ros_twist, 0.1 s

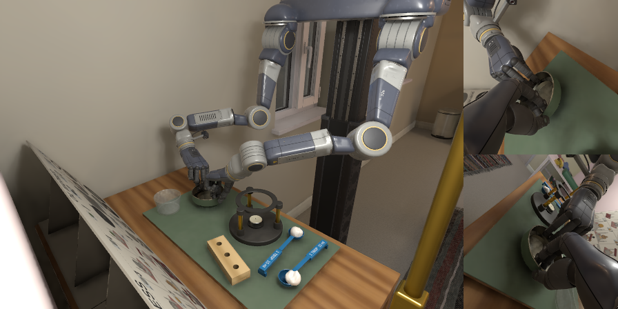R 490 -219 866, 18 11 -98, 1 99 12, 1, tips 15 40 125, 24 56 126, 7 56 126, -10 40 66, -21 39 60. L 494 -107 869, 17 -13 -98, 6 99 -12, 0, tips 15 -40 125, 24 -56 126, 6 -55 126, -10 -40 66, -22 -39 60. Base. Camera 971 484 1364, -62 -67 -41, -73 68 -2

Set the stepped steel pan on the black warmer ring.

right_twist: {linear: {x: 0.000, y: -0.001, z: 0.016}, angular: {x: 0.00, y: 0.00, z: 0.00}}
right_gripper: {position: 0.000}
right_thumb: {thumb_x: 0.010, thumb_y: 0.087, thumb_z: -0.034}
right_index: {index_x: -0.006, index_y: -0.046, index_z: -0.017}
right_middle: {middle_x: -0.005, middle_y: -0.046, middle_z: -0.022}
right_ring: {ring_x: 0.000, ring_y: 0.000, ring_z: -0.014}
right_little: {little_x: 0.000, little_y: 0.000, little_z: -0.011}
left_twist: {linear: {x: -0.001, y: -0.001, z: 0.017}, angular: {x: 0.00, y: 0.00, z: 0.00}}
left_gripper: {position: 0.000}
left_thumb: {thumb_x: 0.010, thumb_y: -0.092, thumb_z: -0.040}
left_index: {index_x: -0.010, index_y: 0.043, index_z: -0.019}
left_middle: {middle_x: -0.004, middle_y: 0.041, middle_z: -0.024}
left_ring: {ring_x: 0.000, ring_y: 0.000, ring_z: -0.015}
left_little: {little_x: 0.004, little_y: 0.001, little_z: -0.010}
cmd_vel: {linear: {x: 0.000, y: 0.000}, angular: {z: 0.00}}
